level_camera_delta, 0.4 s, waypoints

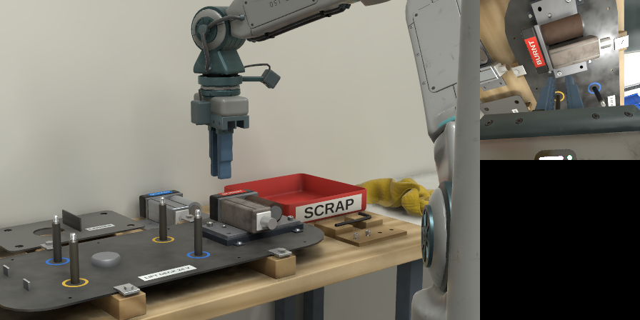R -32 251 1235, 0 100 0, 45 0 -89, 16. Camera 1192, 0 19 98, 100 0 0

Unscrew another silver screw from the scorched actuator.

R481561494500563500500
